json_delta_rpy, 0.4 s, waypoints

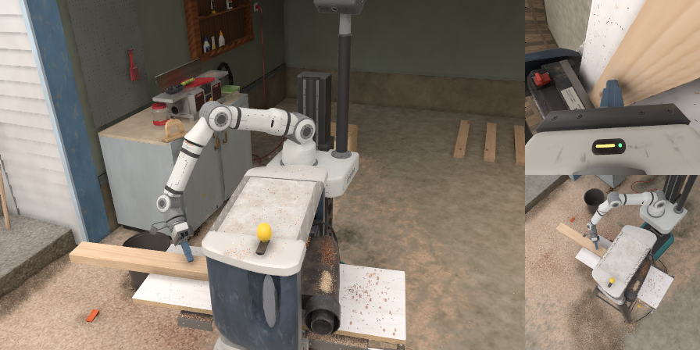R 664 -194 817, 43 61 -67, -38 -55 -74, 0. Camera 1772 660 1824, -80 -39 -45, -42 91 -5

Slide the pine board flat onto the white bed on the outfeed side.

{"arm": {"position": {"x": -2.7, "y": 15.0, "z": 39.2}, "rotation": {"roll": -0.3, "pitch": 0.1, "yaw": 0.1}}}
